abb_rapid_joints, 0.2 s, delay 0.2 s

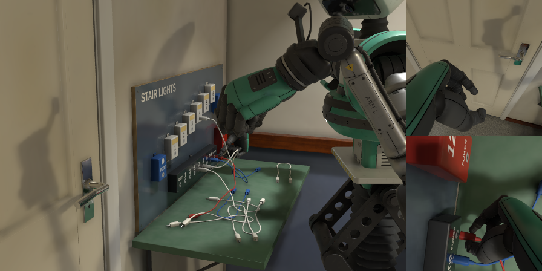R joints 85 94 -121 83 -87 28 -57, 392 -609 879, 71 35 -61, -28 -65 -70, 4, tips 13 34 124, 16 61 126, 6 45 63, -10 43 56, -22 42 51. L joints -4 49 58 121 85 -101 33, 338 422 1218, 15 -56 -81, -96 -27 1, 14, tips 15 -26 124, 15 -67 125, 6 -43 74, -10 -41 66, -21 -39 60. Torso joints 356. Base. Camera 343 1215 1389, 7 -97 -23, -100 -7 1
T_ROB_R: MoveAbsJ [85.4,93.9,-121.3,83.4,-87.1,28.0,-56.8], vmax, fine, tool0;
T_ROB_R: g_MoveTo 3.8;
T_ROB_R: Set_thumb [13.1,34.0,123.9];
T_ROB_R: Set_index [15.6,60.7,126.1];
T_ROB_R: Set_middle [6.3,44.9,62.7];
T_ROB_R: Set_ring [-10.3,43.0,55.5];
T_ROB_R: Set_little [-22.0,41.9,50.8];
T_ROB_L: MoveAbsJ [-3.9,48.7,57.5,120.8,85.1,-100.8,33.0], vmax, fine, tool0;
T_ROB_L: g_MoveTo 14.3;
T_ROB_L: Set_thumb [14.7,-26.1,124.2];
T_ROB_L: Set_index [15.0,-67.2,125.4];
T_ROB_L: Set_middle [6.0,-43.4,74.4];
T_ROB_L: Set_ring [-9.6,-40.5,66.2];
T_ROB_L: Set_little [-21.4,-39.1,59.7];
Set_torso [355.5];
Set_base [0.0,0.0,0.0];

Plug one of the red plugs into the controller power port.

T_ROB_R: MoveAbsJ [84.3,96.4,-123.0,85.2,-82.6,21.4,-66.0], vmax, fine, tool0;
T_ROB_R: g_MoveTo 12.0;
T_ROB_R: Set_thumb [14.0,27.5,123.8];
T_ROB_R: Set_index [14.6,65.7,125.1];
T_ROB_R: Set_middle [6.3,43.8,71.2];
T_ROB_R: Set_ring [-10.2,40.8,62.4];
T_ROB_R: Set_little [-21.6,39.8,56.7];
T_ROB_L: MoveAbsJ [-3.9,48.7,57.5,120.7,85.1,-100.8,33.0], vmax, fine, tool0;
T_ROB_L: g_MoveTo 14.5;
T_ROB_L: Set_thumb [14.4,-26.7,124.5];
T_ROB_L: Set_index [14.7,-67.7,125.5];
T_ROB_L: Set_middle [5.8,-43.4,74.4];
T_ROB_L: Set_ring [-9.7,-40.8,66.3];
T_ROB_L: Set_little [-21.1,-39.1,59.0];
Set_base [-0.3,0.1,0.0];
